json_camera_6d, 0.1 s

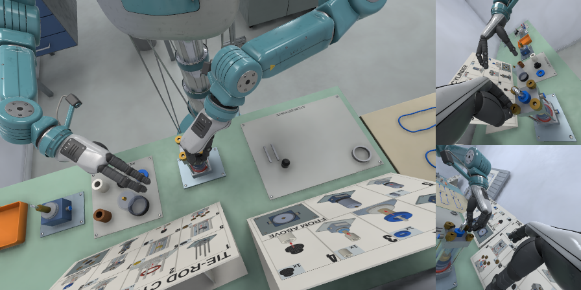R -187 60 512, 55 45 70, 67 28 -69, 96, tips 15 -12 123, 21 106 124, 4 106 125. L -35 18 560, 10 43 89, 72 -65 23, 0, tips 8 -46 121, 17 -58 125, 5 -54 126. Base. Camera 669, -10 -43 -90
{"right": {"position": [-0.187, 0.060, 0.512], "rotation": [0.509, -0.847, 0.153, 0.666, 0.275, -0.693], "gripper": 0.096, "thumb": [0.015, -0.012, 0.123], "index": [0.021, 0.106, 0.124], "middle": [0.004, 0.106, 0.125]}, "left": {"position": [-0.035, 0.018, 0.560], "rotation": [-0.684, -0.622, 0.380, 0.722, -0.651, 0.234], "gripper": 0.000, "thumb": [0.008, -0.046, 0.121], "index": [0.017, -0.058, 0.125], "middle": [0.005, -0.054, 0.126]}, "base": [0.000, 0.000, 0.000]}

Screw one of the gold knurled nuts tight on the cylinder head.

{"right": {"position": [-0.187, 0.058, 0.512], "rotation": [0.510, -0.847, 0.154, 0.666, 0.275, -0.694], "gripper": 0.096, "thumb": [0.015, -0.012, 0.123], "index": [0.021, 0.106, 0.124], "middle": [0.004, 0.106, 0.125]}, "left": {"position": [-0.035, 0.013, 0.563], "rotation": [-0.682, -0.626, 0.378, 0.724, -0.652, 0.227], "gripper": 0.004, "thumb": [0.015, -0.033, 0.123], "index": [0.020, -0.061, 0.124], "middle": [0.004, -0.064, 0.125]}, "base": [0.000, 0.000, 0.000]}
